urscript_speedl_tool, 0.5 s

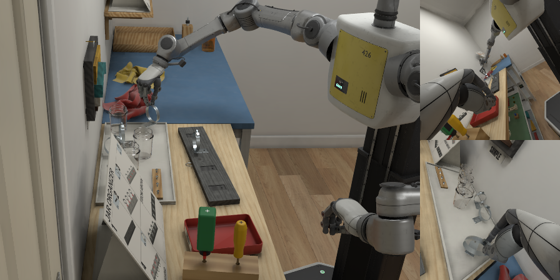R -188 845 1940, 0 100 1, -73 1 -69, 1, tips 16 38 134, 17 61 135, 7 48 68, -12 46 60. L 353 774 1062, -18 88 44, 33 47 -82, 0, tips 19 -53 132, 24 -61 136, 6 -49 132, -11 -55 131. Camera 968, 3 46 89, 100 -6 0

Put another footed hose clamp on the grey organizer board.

speedl(in_tool([0.032, 0.005, -0.057, 0.00, 0.00, -0.26]), a=5) # right
rq_move(254) # right
set_thumb([0.000, 0.000, 0.000]) # right
set_index([0.000, 0.000, 0.000]) # right
set_middle([0.000, 0.000, 0.000]) # right
set_ring([0.000, 0.000, 0.000]) # right
speedl(in_tool([0.000, 0.000, 0.000, 0.00, 0.00, 0.00]), a=5) # left
rq_move(255) # left
set_thumb([0.000, 0.000, 0.000]) # left
set_index([0.000, 0.000, 0.000]) # left
set_middle([0.000, 0.000, 0.000]) # left
set_ring([0.000, 0.000, 0.000]) # left
